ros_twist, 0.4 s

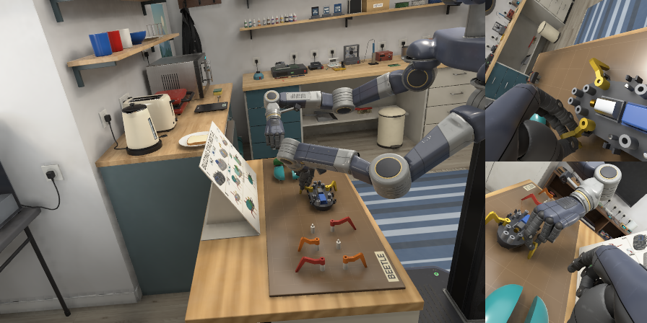R 598 -202 941, 0 25 -97, 0 97 25, 62, tips 15 -6 124, 15 99 125, 6 44 74, -10 40 66, -22 39 59. L 529 -50 869, 13 -20 -97, 60 80 -8, 4, tips 15 -38 125, 23 -57 126, 6 -57 126, -10 -42 56, -22 -42 50. Base. Camera 643 1006 1480, 8 -90 -42, -99 -4 -12

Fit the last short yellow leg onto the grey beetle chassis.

right_twist: {linear: {x: 0.000, y: 0.000, z: 0.000}, angular: {x: 0.00, y: 0.00, z: 0.00}}
right_gripper: {position: 0.062}
right_thumb: {thumb_x: 0.000, thumb_y: 0.000, thumb_z: 0.000}
right_index: {index_x: 0.000, index_y: 0.000, index_z: 0.000}
right_middle: {middle_x: 0.000, middle_y: 0.000, middle_z: 0.000}
right_ring: {ring_x: 0.000, ring_y: 0.000, ring_z: 0.000}
right_little: {little_x: 0.000, little_y: 0.000, little_z: 0.000}
left_twist: {linear: {x: 0.000, y: 0.000, z: 0.000}, angular: {x: 0.00, y: 0.00, z: 0.00}}
left_gripper: {position: 0.021}
left_thumb: {thumb_x: 0.000, thumb_y: 0.025, thumb_z: 0.001}
left_index: {index_x: 0.001, index_y: -0.018, index_z: 0.000}
left_middle: {middle_x: 0.000, middle_y: -0.019, middle_z: 0.001}
left_ring: {ring_x: 0.000, ring_y: 0.003, ring_z: 0.011}
left_little: {little_x: 0.001, little_y: 0.004, little_z: 0.007}
cmd_vel: {linear: {x: 0.000, y: 0.000}, angular: {z: 0.000}}
